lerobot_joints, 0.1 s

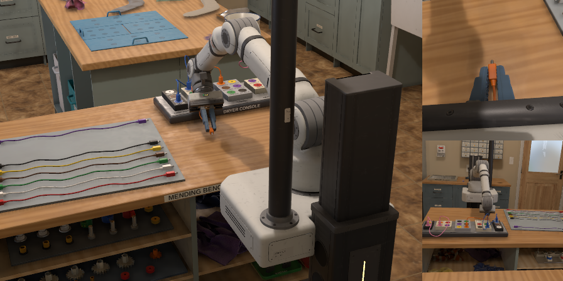R joints -4 68 60 10 103 10, 585 75 41, -78 12 -62, 15 99 0, 11. Torso joints 544. Base. Camera -1238 728 937, 85 -30 -44, -35 -94 -2
{"j1.pos": -3.9, "j2.pos": 68.1, "j3.pos": 60.1, "j4.pos": 10.2, "j5.pos": 102.8, "j6.pos": 9.9, "grip.pos": 10, "t1.pos": 543.5, "forward.pos": 0.0, "left.pos": 0.0, "turn_left.pos": 0.0}

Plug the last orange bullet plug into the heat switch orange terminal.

{"j1.pos": -4.0, "j2.pos": 58.8, "j3.pos": 67.2, "j4.pos": 6.6, "j5.pos": 95.9, "j6.pos": 7.6, "grip.pos": 0, "t1.pos": 543.6, "forward.pos": 0.0, "left.pos": 0.0, "turn_left.pos": 0.0}
